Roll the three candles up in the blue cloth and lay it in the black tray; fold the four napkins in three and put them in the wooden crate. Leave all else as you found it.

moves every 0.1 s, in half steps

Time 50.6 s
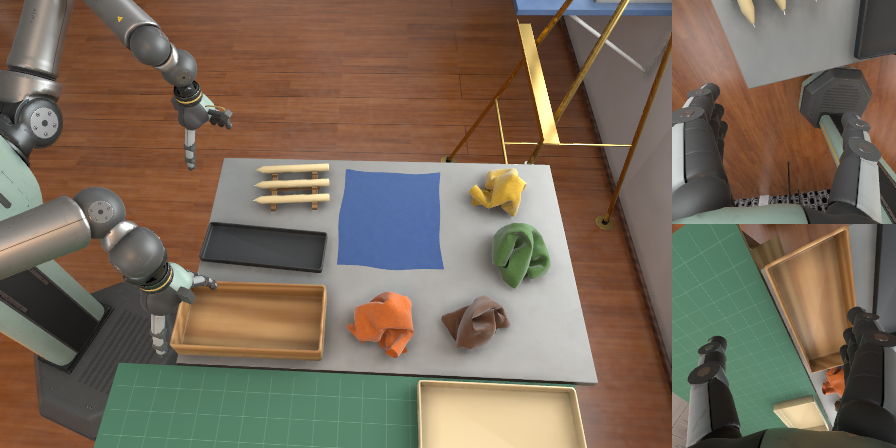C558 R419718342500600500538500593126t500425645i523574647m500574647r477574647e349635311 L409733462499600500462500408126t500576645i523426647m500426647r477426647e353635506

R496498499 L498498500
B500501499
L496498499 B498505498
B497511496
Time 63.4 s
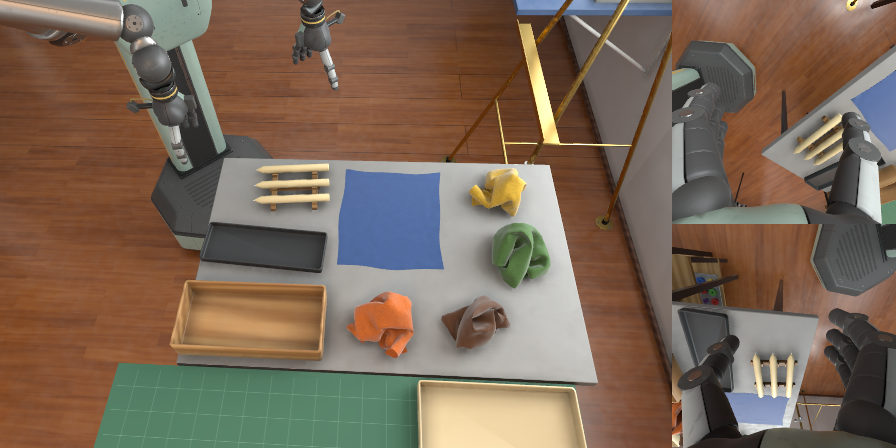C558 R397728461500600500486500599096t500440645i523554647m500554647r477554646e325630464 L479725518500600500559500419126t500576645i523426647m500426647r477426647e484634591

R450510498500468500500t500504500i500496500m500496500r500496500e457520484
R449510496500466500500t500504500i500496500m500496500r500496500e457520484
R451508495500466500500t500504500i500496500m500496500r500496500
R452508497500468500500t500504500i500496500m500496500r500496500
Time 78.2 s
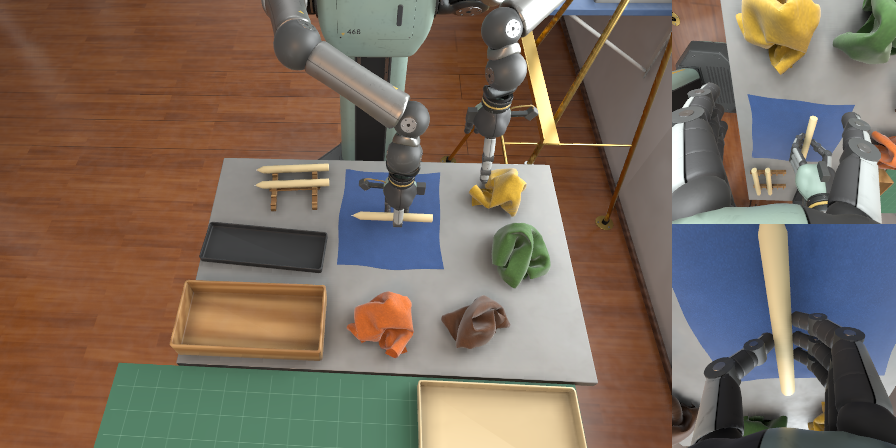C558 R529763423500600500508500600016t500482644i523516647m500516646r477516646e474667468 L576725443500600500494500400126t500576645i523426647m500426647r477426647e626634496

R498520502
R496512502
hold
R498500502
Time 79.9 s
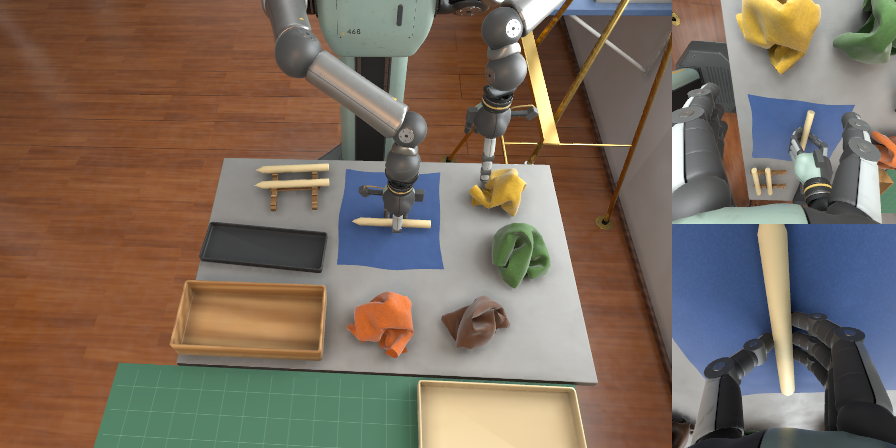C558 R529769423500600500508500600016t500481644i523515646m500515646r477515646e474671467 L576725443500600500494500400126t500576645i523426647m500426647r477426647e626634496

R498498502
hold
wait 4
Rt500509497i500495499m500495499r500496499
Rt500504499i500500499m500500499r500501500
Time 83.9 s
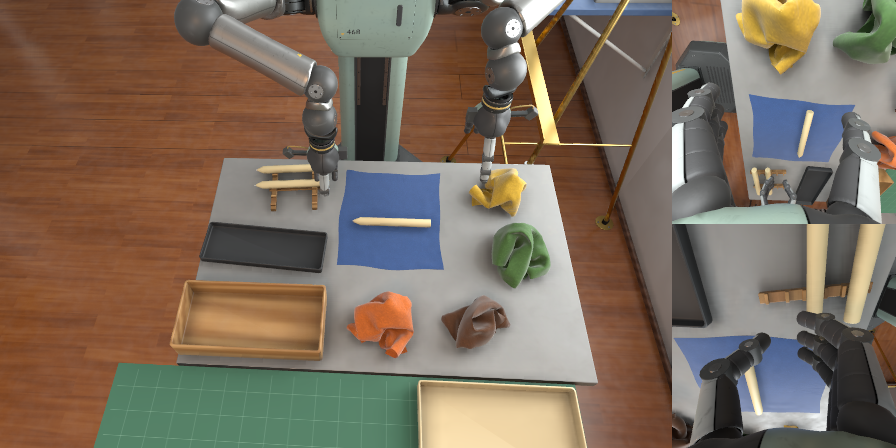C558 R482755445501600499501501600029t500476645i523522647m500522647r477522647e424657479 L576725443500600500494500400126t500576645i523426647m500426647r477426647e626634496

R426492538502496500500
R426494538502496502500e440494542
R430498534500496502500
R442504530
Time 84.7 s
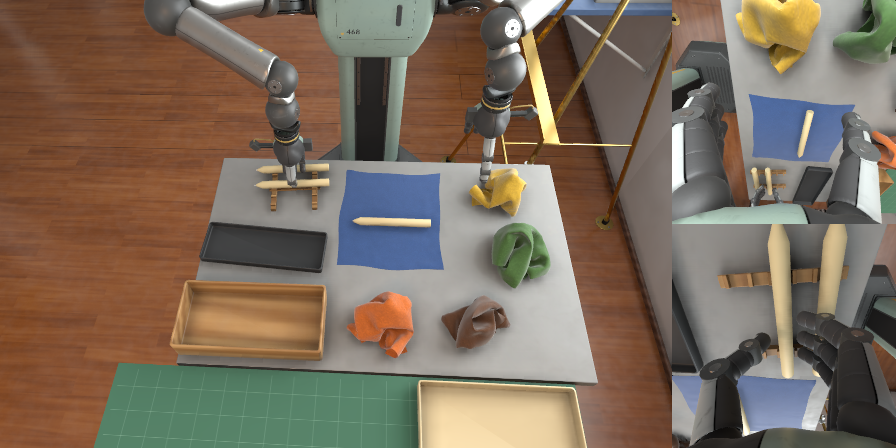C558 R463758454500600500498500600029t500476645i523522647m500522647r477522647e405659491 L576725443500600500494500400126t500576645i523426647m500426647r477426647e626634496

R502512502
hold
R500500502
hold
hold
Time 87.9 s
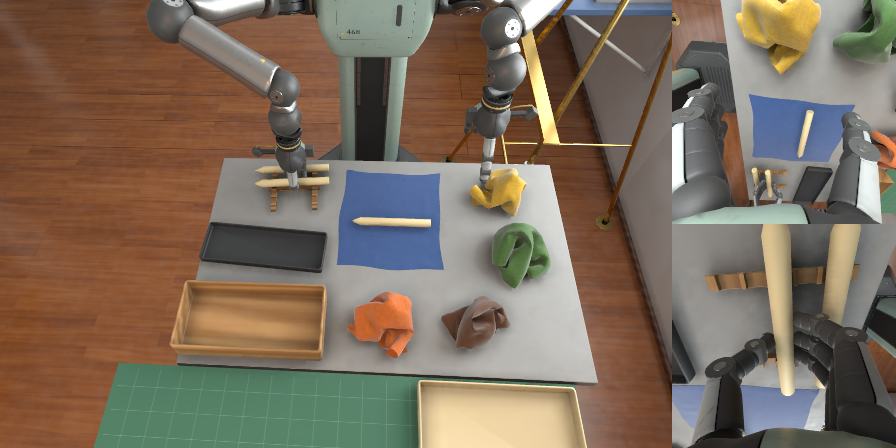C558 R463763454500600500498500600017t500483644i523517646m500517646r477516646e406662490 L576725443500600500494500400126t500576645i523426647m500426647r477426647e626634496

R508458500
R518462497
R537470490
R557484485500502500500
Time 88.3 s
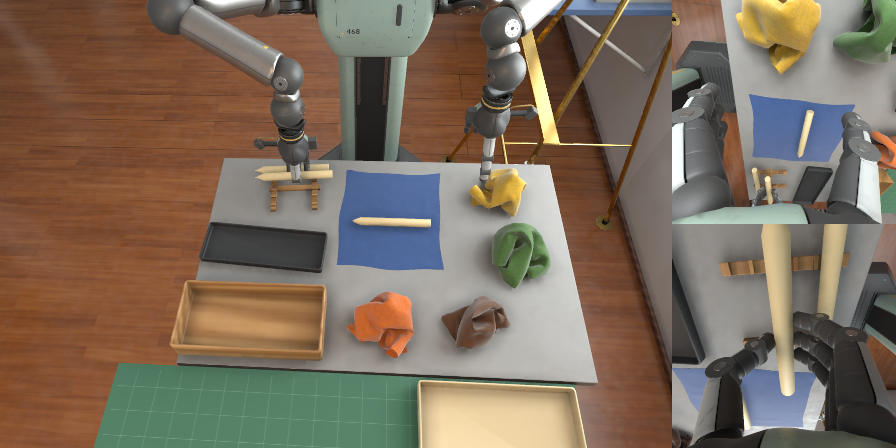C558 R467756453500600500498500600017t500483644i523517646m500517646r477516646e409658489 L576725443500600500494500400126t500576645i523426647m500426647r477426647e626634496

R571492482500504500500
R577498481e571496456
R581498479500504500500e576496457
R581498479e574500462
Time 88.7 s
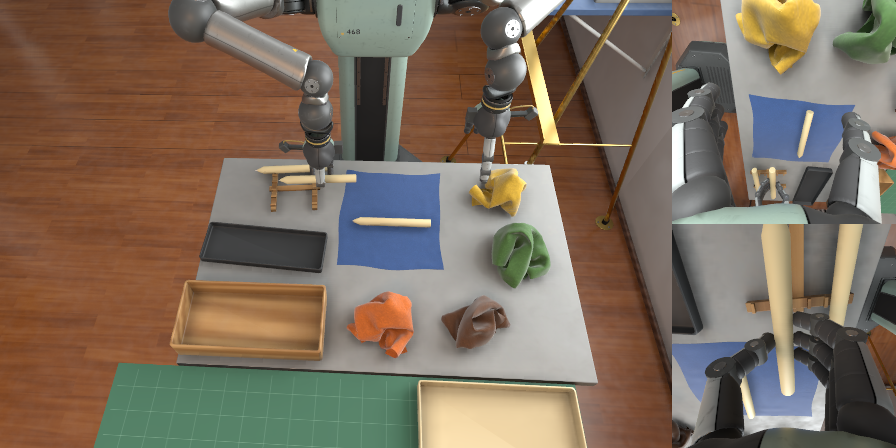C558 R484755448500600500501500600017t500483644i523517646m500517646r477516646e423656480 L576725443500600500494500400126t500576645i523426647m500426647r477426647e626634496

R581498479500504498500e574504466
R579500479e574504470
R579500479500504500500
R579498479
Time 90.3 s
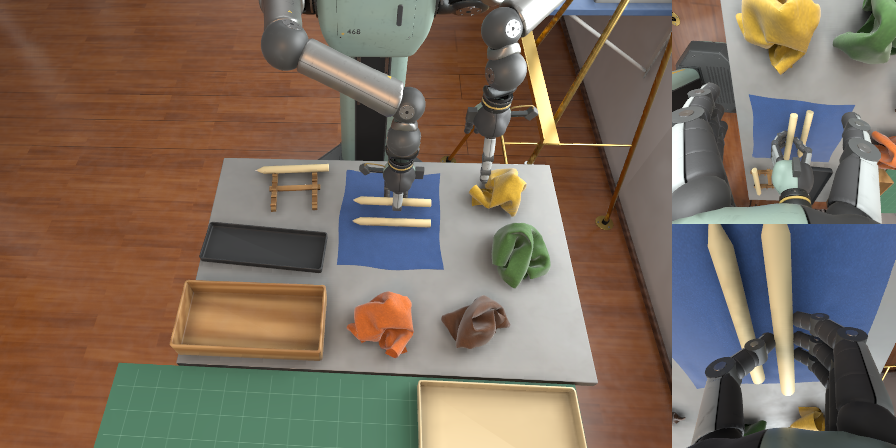C558 R529764435500600500508500600017t500483644i523517646m500517646r477516646e468666468 L576725443500600500494500400126t500576645i523426647m500426647r477426647e626634496

hold
hold
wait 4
R498502502
R498510500
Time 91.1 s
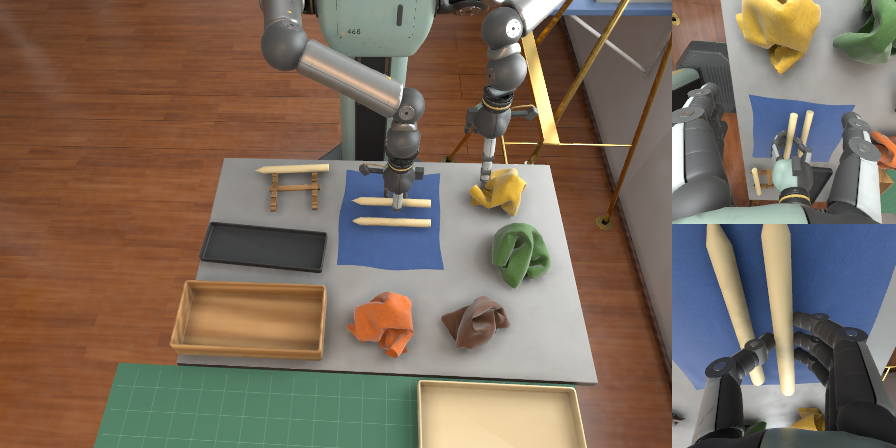C558 R529765435500600500508500600017t500483644i523517646m500517646r477516646e467666468 L576725443500600500494500400126t500576645i523426647m500426647r477426647e626634496

R498516500
R498518502
R498516502
R498510502
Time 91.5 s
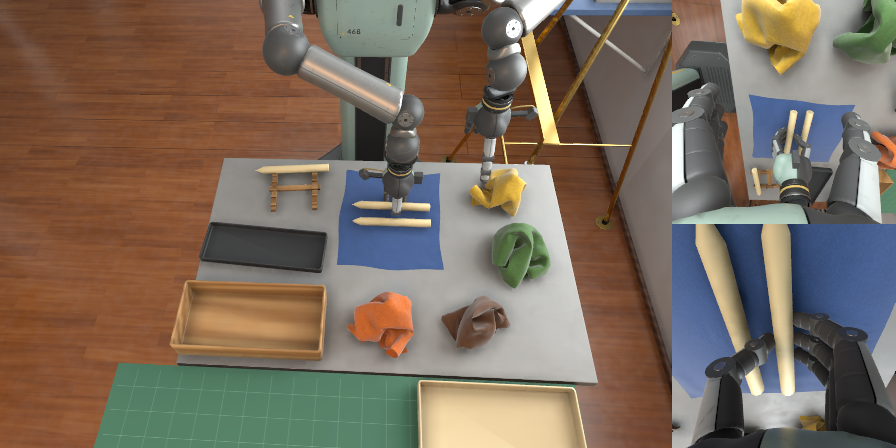C558 R529769435500600500508500600017t500483644i523517646m500517646r477516646e468668467 L576725443500600500494500400126t500576645i523426647m500426647r477426647e626634496

R498504502
hold
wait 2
Rt500505498i500497499m500497499r500497499
Rt500499500i500499500m500499500r500499500
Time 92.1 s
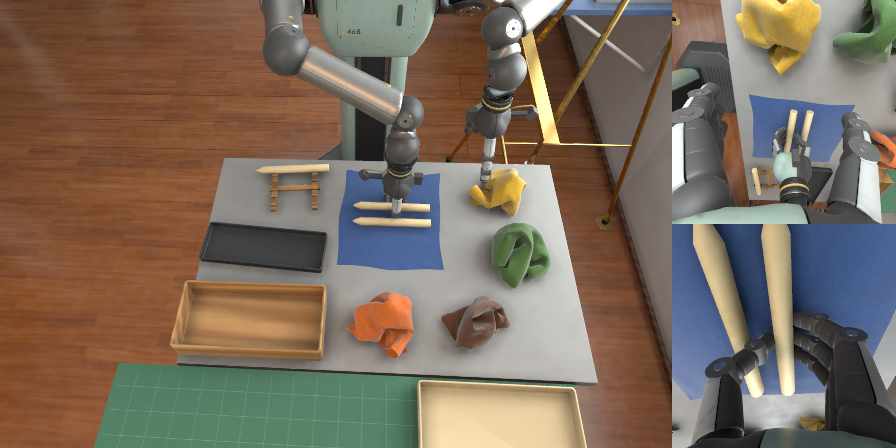C558 R529769435500600500508500600017t500482644i523517646m500517646r477516646e468669467 L576725443500600500494500400126t500576645i523426647m500426647r477426647e626634496

Ri500501500m500501500r500501500
hold
Rt500500499i500502500m500502500r500502500
Rt500499500i500502500
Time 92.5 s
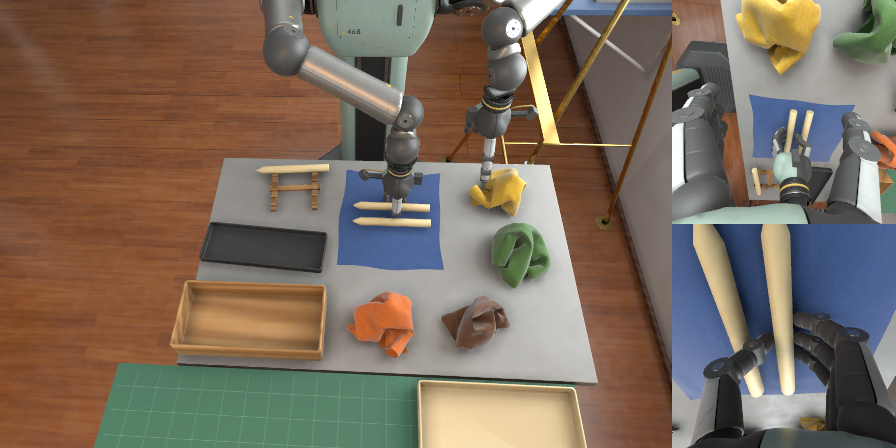C558 R529769435500600500508500600020t500481645i523518646m500518646r477518646e468669467 L576725443500600500494500400126t500576645i523426647m500426647r477426647e626634496

Rt500497500i500503500m500503500r500503500
Rt500498500i500501500m500502500r500502500
R498500502t500498500i500501500r500502500
Rt500498500i500501500m500501500
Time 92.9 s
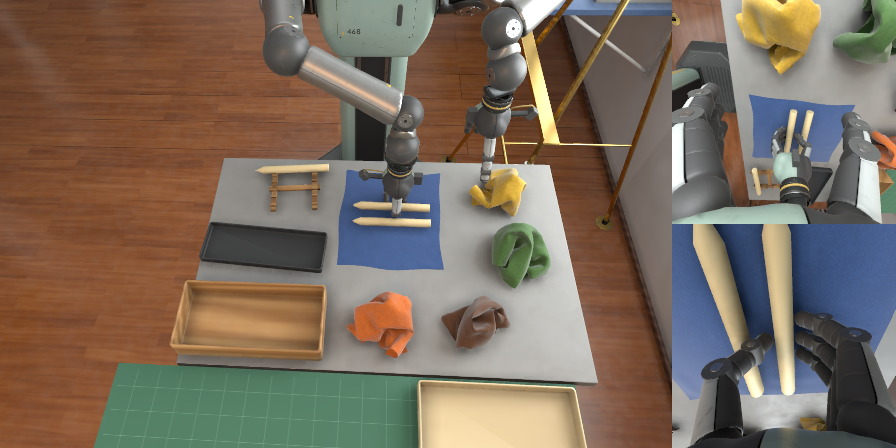C558 R529769435500600500508500600024t500479644i523520646m500520646r477520646e468669467 L576725443500600500494500400126t500576645i523426647m500426647r477426647e626634496

Rr500501500
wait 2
R498492502
R498486502
R500478504e502484504
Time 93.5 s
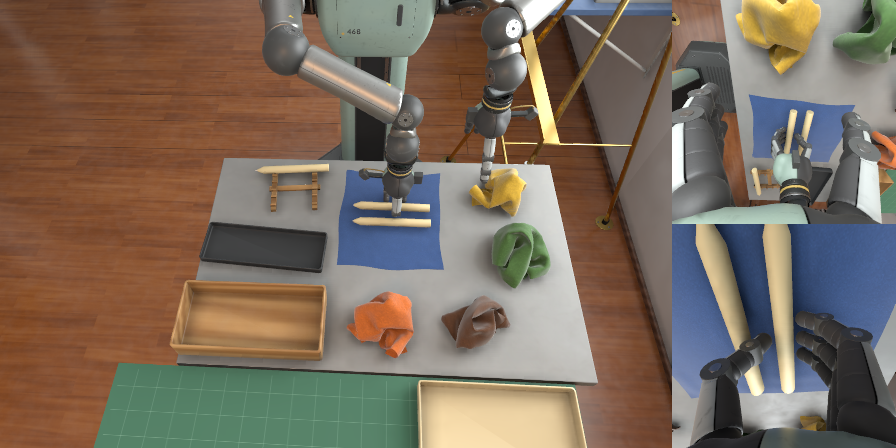C558 R529768435500600500508500600026t500477644i523521646m500521646r477521646e468668467 L576725443500600500494500400126t500576645i523426647m500426647r477426647e626634496

R500474504t500498500i500501500m500502500r500502500e502480506
R498472502
R498476500i500502500m500502500r500502500
R498484496t500496500i500504500m500504500r500504500
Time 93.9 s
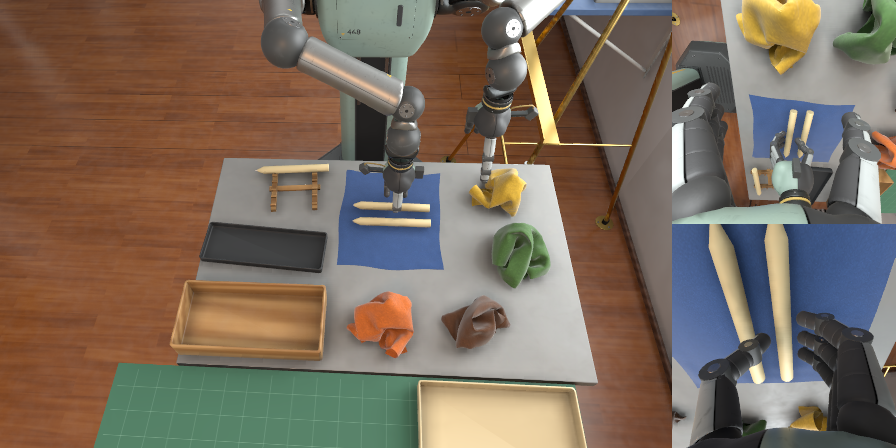C558 R529763435500600500508500600029t500476645i523522646m500523646r477523647e468664468 L576725443500600500494500400126t500576645i523426647m500426647r477426647e626634496

R498494494t500498500i500503500m500502500r500502500
R498498494t500495500i500505500m500505500r500505500
R500498496t500498500i500502500m500502500r500502500
R498498498t500495500i500504500m500505500r500505500
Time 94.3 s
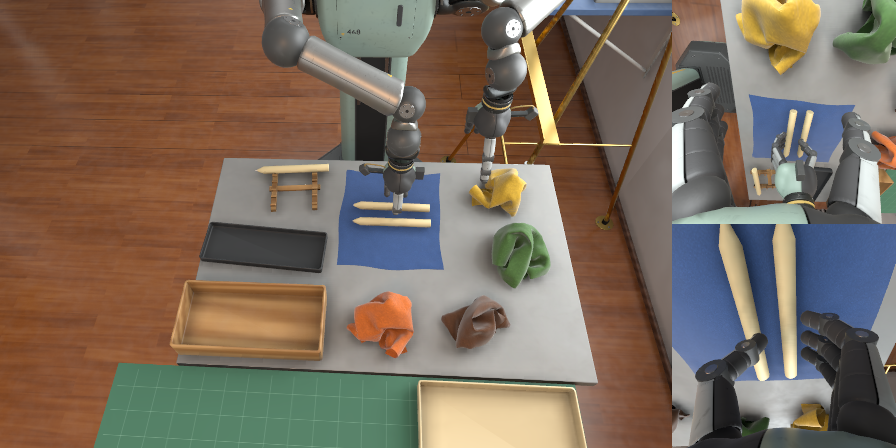C558 R529762434500600500508500600037t500472645i523527647m500527646r477527647e468664468 L576725443500600500494500400126t500576645i523426647m500426647r477426647e626634496

R498498496t500498500i500502500m500502500r500502500
R498496494t500495500i500505500m500504500r500504500
R498496494t500498500i500502500m500501500r500501500
R498498496t500495500i500504500m500504500r500504500
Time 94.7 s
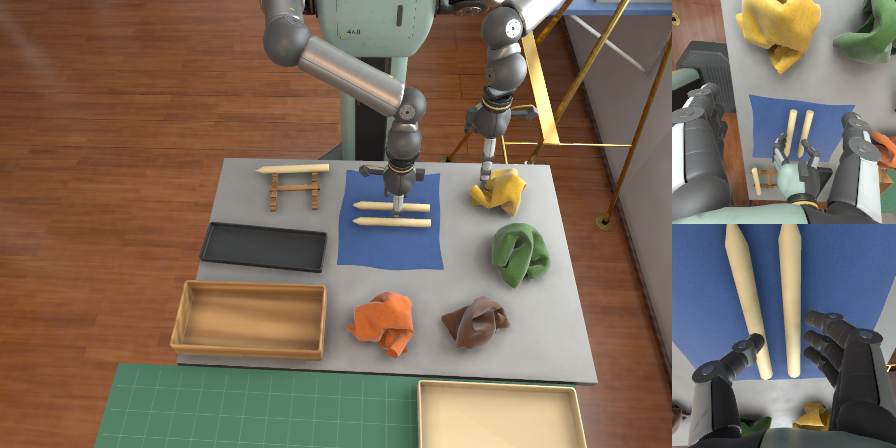C558 R529762432500600500508500600044t500468645i523530647m500530647r477530647e469664469 L576725443500600500494500400126t500576645i523426647m500426647r477426647e626634496

R498498496t500498500i500501500m500502500r500502500
R498498496t500495500i500504500m500505500r500505500
R498498494t500498500i500502500m500502500r500502500
R498498494t500495500i500505500m500504500r500504500
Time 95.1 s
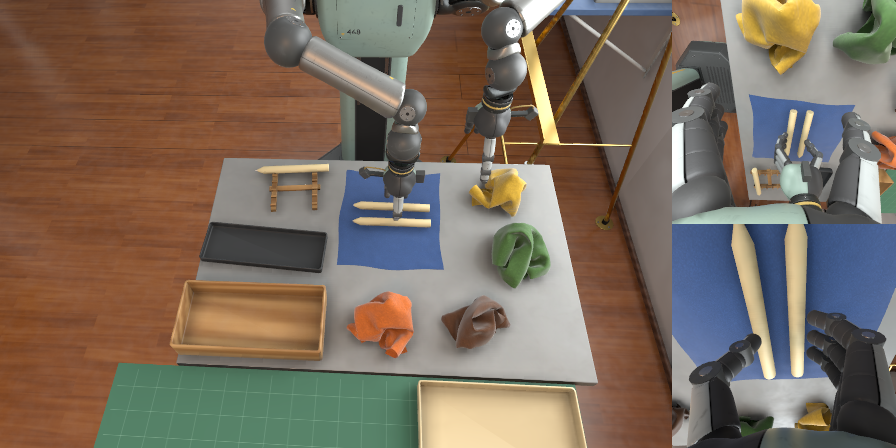C558 R529762431500600500508500600051t500465645i523533647m500534647r477534647e470664469 L576725443500600500494500400126t500576645i523426647m500426647r477426647e626634496

R498496496t500498500i500502500m500501500r500501500
R498496496t500495500i500505500m500505500r500505500
R498500496t500498500i500502500m500502500r500502500
R498508498t500495500i500504500m500505500r500505500
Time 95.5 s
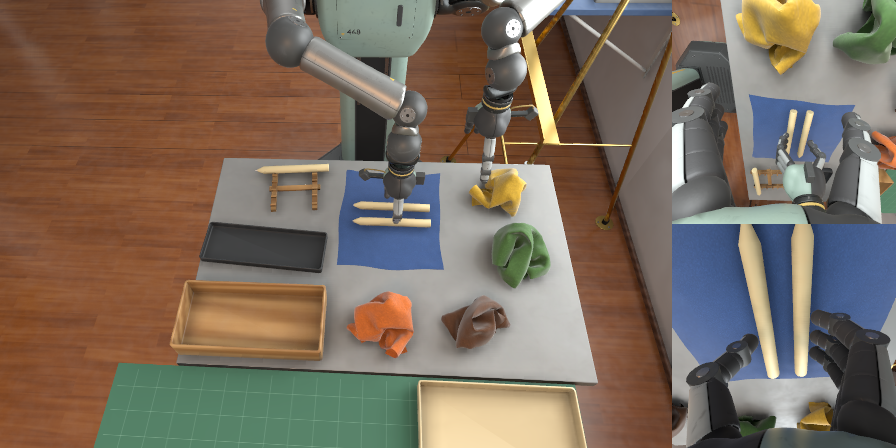C558 R529761429500600500507500600058t500461645i523537647m500537647r477537647e470664469 L576725443500600500494500400126t500576645i523426647m500426647r477426647e626634496

R498518500t500498500i500501500m500501500r500501500
R500524500t500495500i500504500m500504500r500504500
R500524500t500493500i500507500m500507500r500507500
R498520502t500490500i500510500m500510500r500510500
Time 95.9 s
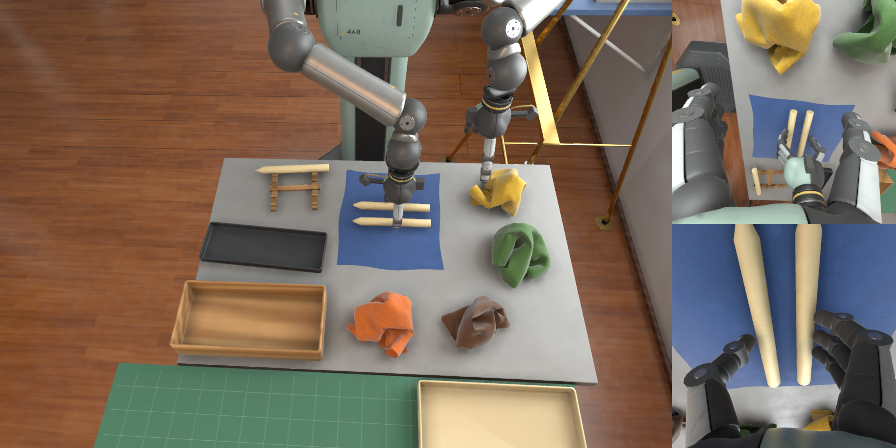C558 R529766429500600500508500600064t500458645i523540647m500540647r477540647e471668468 L576725443500600500494500400126t500576645i523426647m500426647r477426647e626634496

R496514502t500490500i500510500m500510500r500510500
R498506502
R498500502t500496500
hold
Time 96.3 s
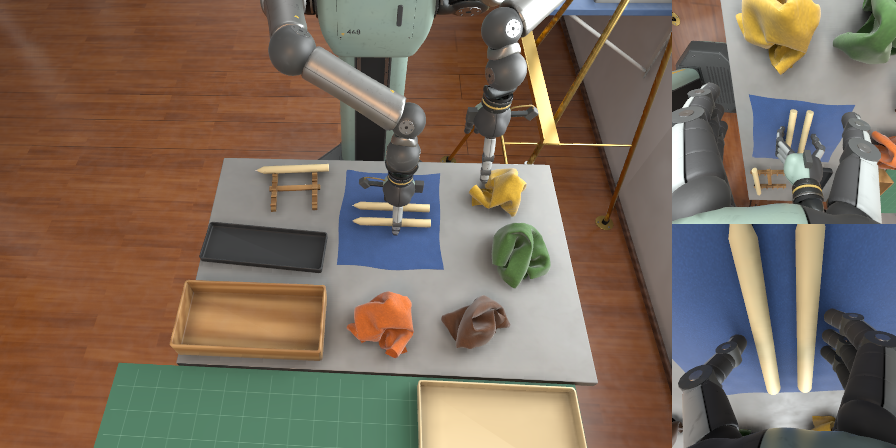C558 R529769429500600500508500600084t500449645i523550647m500550647r477550647e471669468 L576725443500600500494500400126t500576645i523426647m500426647r477426647e626634496

hold
Rt500501500i500499500m500499500r500499500
hold
Rt500503500m500498500
Rt500501500m500499500
Rt500504500i500498500m500499500r500499500
Rt500500501i500499500m500499500
hold
Rt500502500i500498500m500498500r500498500
Rt500499500i500499500m500499500r500500499
Rt500503500i500498500m500498500r500498500
Rt500499500
Ri500499500m500499500
Rt500502500i500498500m500498500r500498500
Rt500500499
Rt500501500i500499500m500499500r500499500
Rt500503500i500498500m500498500r500498500
Rt500502500i500497500m500498500r500497500
Rt500501500i500499500m500499500r500499500
Rt500503500i500498500m500498500r500498500
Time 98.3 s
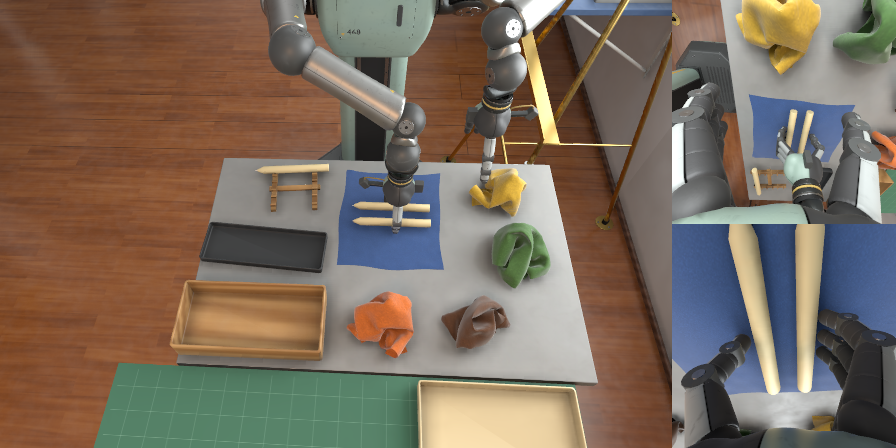C558 R529768429500600500508500600073t500454645i523544647m500544647r477544646e471669468 L576725443500600500494500400126t500576645i523426647m500426647r477426647e626634496

Rt500502500i500499500
Ri500498500
Rt500503500i500498500m500498500r500497500
Rt500501500r500498500
Rt500502500r500499500
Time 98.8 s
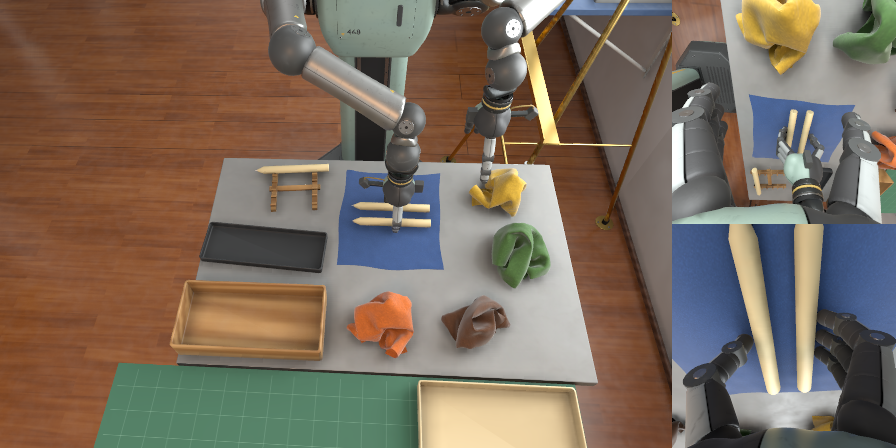C558 R529768429500600500508500600069t500456645i523542647m500542647r477542646e471669468 L576725443500600500494500400126t500576645i523426647m500426647r477426647e626634496

Rt500503500i500498500m500498500r500498500
Ri500497500m500497500r500497500
Rt500503500i500498500m500498500r500498500
Rt500501500
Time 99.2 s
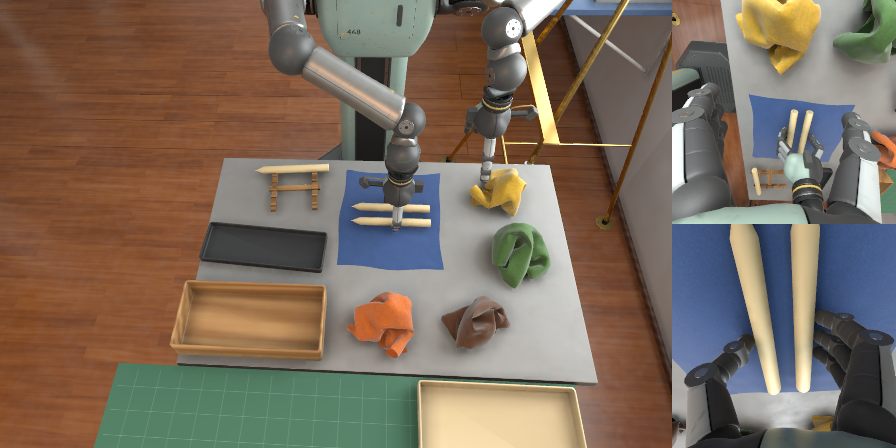C558 R529768429500600500508500600064t500458645i523540647m500540647r477540646e471669468 L576725443500600500494500400126t500576645i523426647m500426647r477426647e626634496

Rt500502500i500499500m500499500r500499500
Rt500503500i500498500m500498500r500498500
Rt500502500i500497500m500497500r500497500
Rt500503500i500498500m500498500r500498500
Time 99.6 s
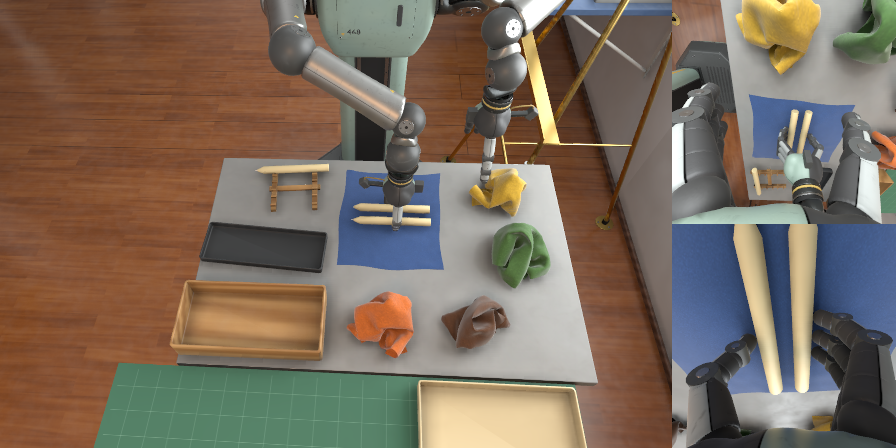C558 R529768429500600500508500600061t500460645i523539647m500539647r477538647e471669468 L576725443500600500494500400126t500576645i523426647m500426647r477426647e626634496

Rt500501500
Rt500501500
Rt500503500i500498500m500498500r500498500
Rt500501500i500499500m500499500r500499500
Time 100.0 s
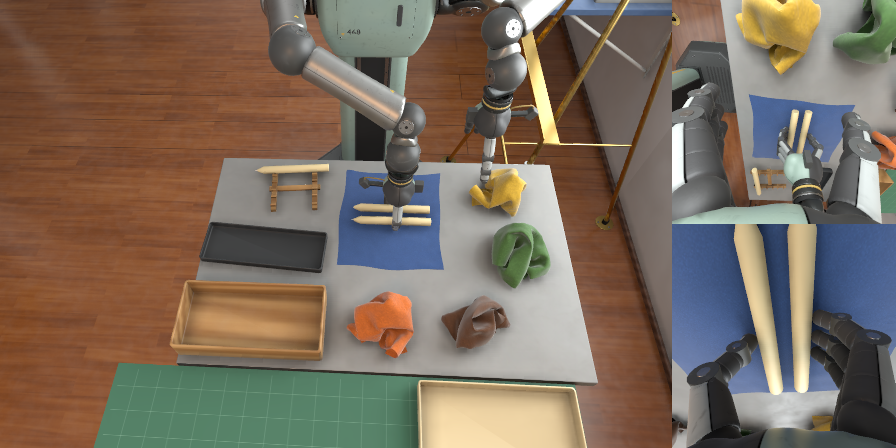C558 R529768429500600500508500600058t500462645i523538647m500538647r477537647e471669468 L576725443500600500494500400126t500576645i523426647m500426647r477426647e626634496

Rt500502500i500499500m500499500r500499500
Rt500504500i500498500m500498500r500498500
Rt500502500i500497500m500497500r500497500
Rt500503500i500498500m500498500r500498500
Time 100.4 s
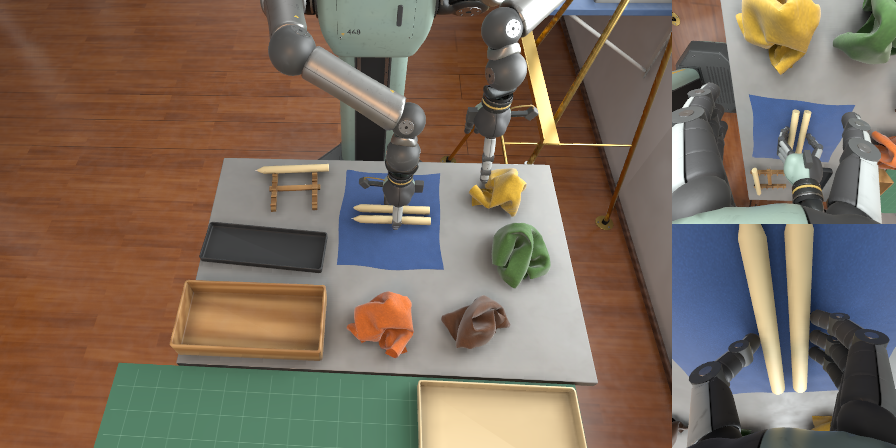C558 R529768429500600500508500600054t500464645i523536647m500536647r477535647e471669468 L576725443500600500494500400126t500576645i523426647m500426647r477426647e626634496

Rt500503500i500498500m500498500r500498500
Rt500502500i500497500m500497500r500497500
Rt500502500i500498500m500498500r500499500
Rt500504500i500498500m500498500r500498500
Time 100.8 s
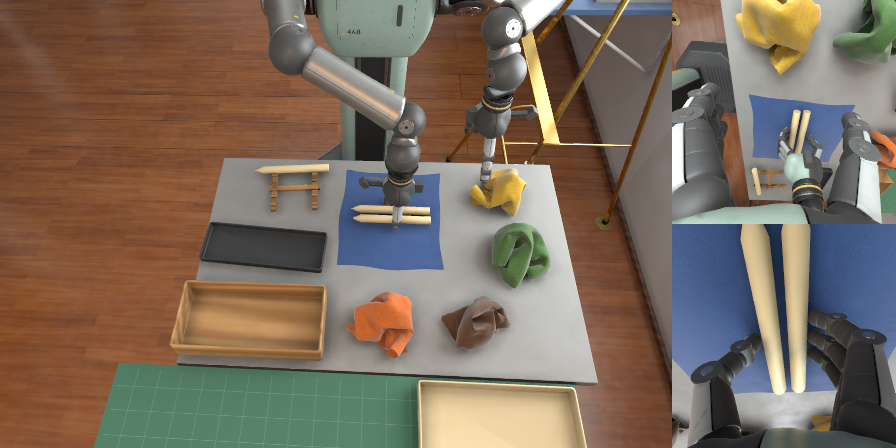C558 R529768429500600500508500600050t500466645i523534647m500533647r477534647e471669468 L576725443500600500494500400126t500576645i523426647m500426647r477426647e626634496

Rt500502500i500497500m500497500r500497500
Rt500502500i500498500m500499500r500499500
Rt500504499i500497500m500497500r500498500
Rt500502500i500497500m500497500r500497500
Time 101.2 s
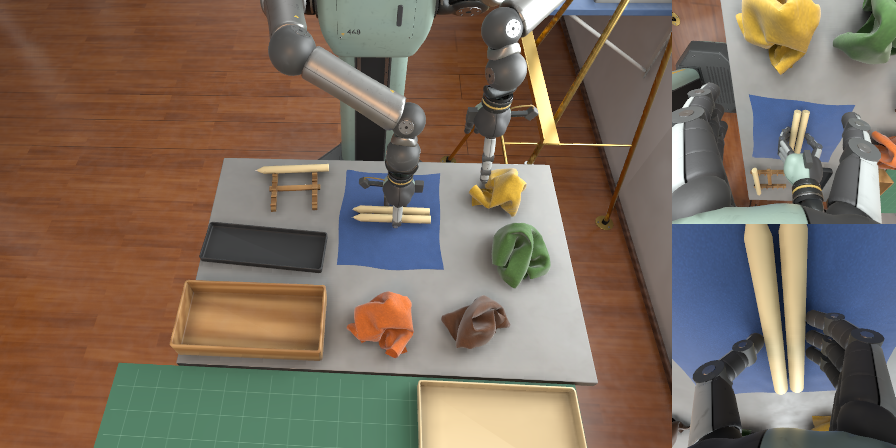C558 R529768429500600500508500600044t500469645i523531647m500531647r477532647e471669468 L576725443500600500494500400126t500576645i523426647m500426647r477426647e626634496

Rt500502500i500499500m500499500r500499500
Rt500504500i500498500m500498500r500498500
Rt500501500i500498500m500498500r500497500
hold
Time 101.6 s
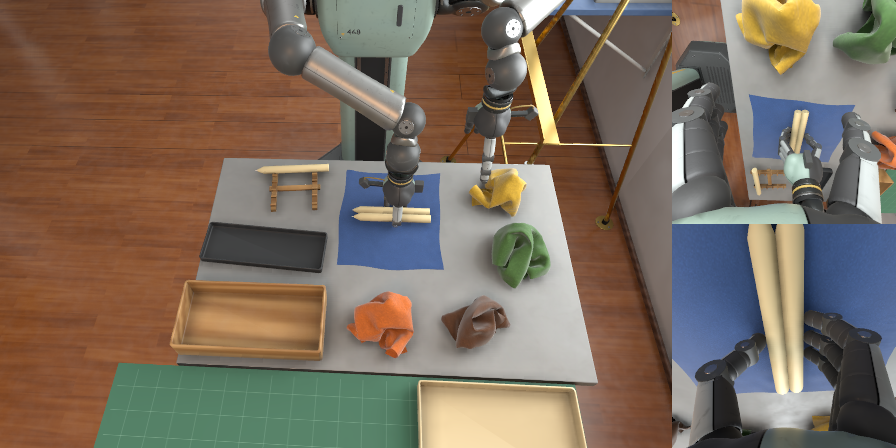C558 R529768429500600500508500600040t500471645i523529647m500529647r477529647e471669468 L576725443500600500494500400126t500576645i523426647m500426647r477426647e626634496

Rt500499500
Rt500499500r500499500
hold
Rt500498500i500501500m500501500r500501500
Rt500495500i500503500m500503500r500504500
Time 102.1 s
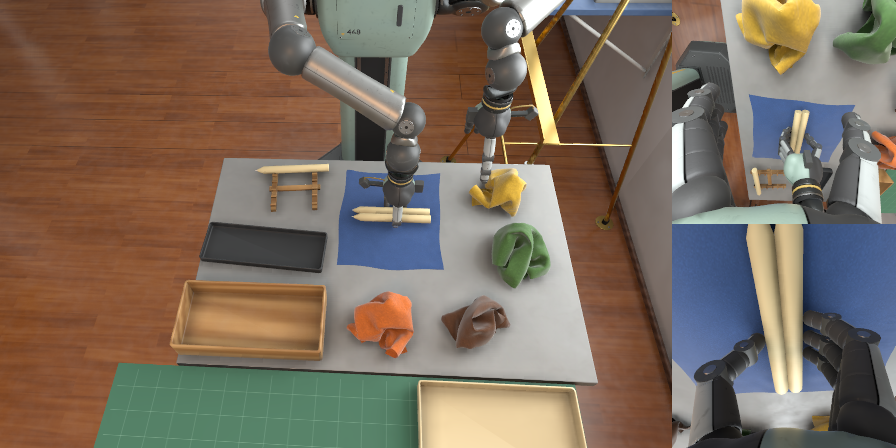C558 R529768429500600500508500600041t500470645i523529647m500529647r477529647e471669468 L576725443500600500494500400126t500576645i523426647m500426647r477426647e626634496

Rt500496500
hold
Rt500499500r500501500
Ri500501500m500501500
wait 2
R498490502
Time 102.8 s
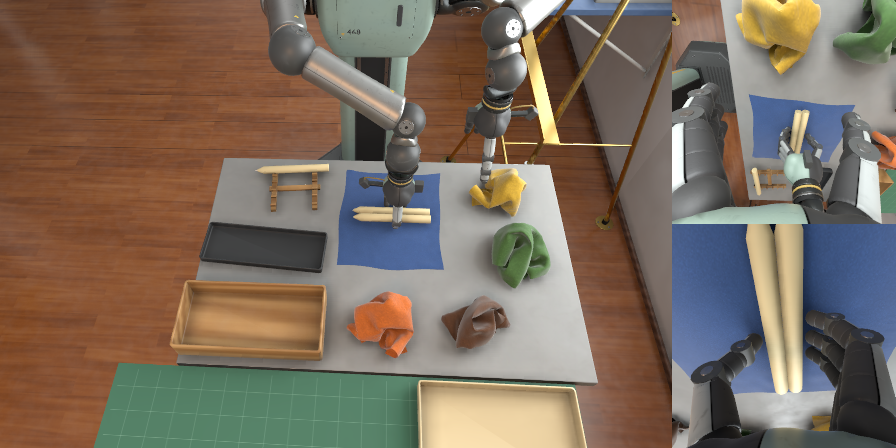C558 R529768429500600500508500600048t500467645i523532647m500532647r477532647e471669468 L576725443500600500494500400126t500576645i523426647m500426647r477426647e626634496

R498478502
R498466502
R496460504
R485460511
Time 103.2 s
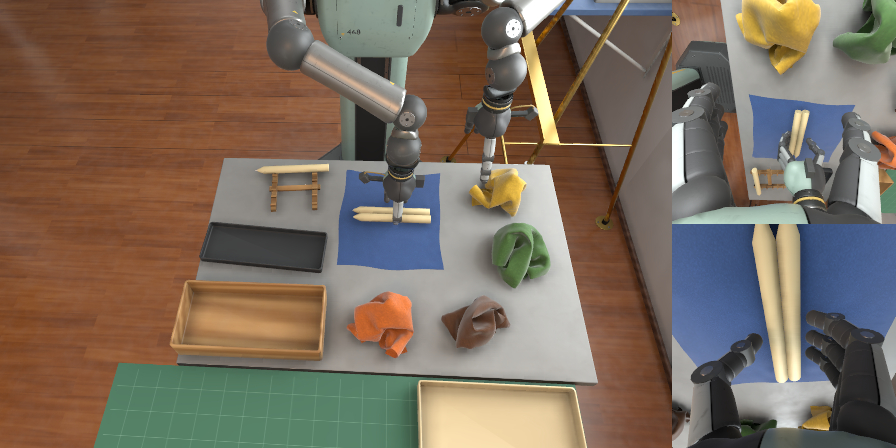C558 R529762429500600500508500600048t500467645i523532647m500532647r477532647e470665468 L576725443500600500494500400126t500576645i523426647m500426647r477426647e626634496

R471462518i500499500
R452476529500498500500t500501500m500499500r500499500
R436486538500496500500t500502500i500498500m500498500r500498500
R426492542500496500500t500503500
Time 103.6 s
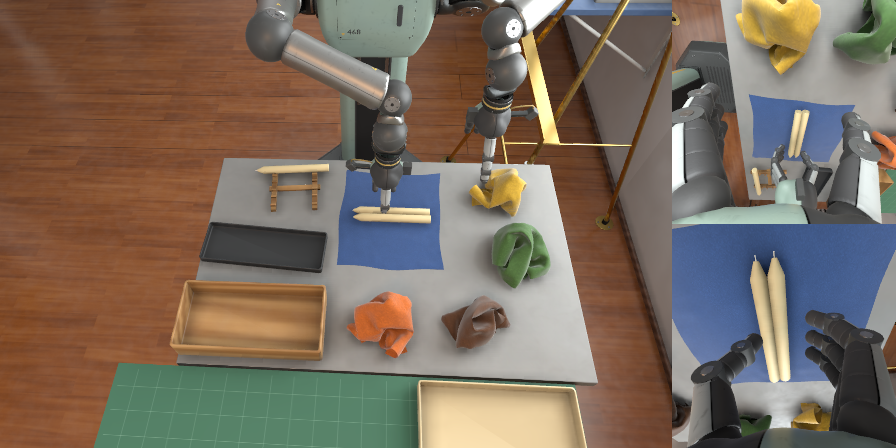C558 R521757434500600500506500600047t500467645i523531647m500532647r477532647e458660469 L576725443500600500494500400126t500576645i523426647m500426647r477426647e626634496

R423496545502496500500t500506499i500497499m500497499r500497499e419484513
R423496547t500501500i500499500m500499500r500499500
R425496547500496500500t500503500i500497500m500498500r500498500
R425496547t500500501i500499500m500499500r500499500
